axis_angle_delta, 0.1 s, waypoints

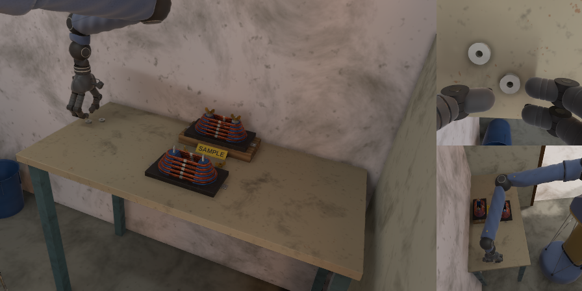R 831 -143 39, 0 0 -100, -94 33 0, 27, tips 0 -26 159, 15 24 160, -15 24 160. Base. Camera -435 -689 702, 86 0 -51, 5 -99 9

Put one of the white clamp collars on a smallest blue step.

position: 0.0 0.0 -1.0; gripper: 2.7; thumb: 0.0 0.1 0.1; middle: 0.0 0.1 0.0
base: 0.0 0.0 0.0
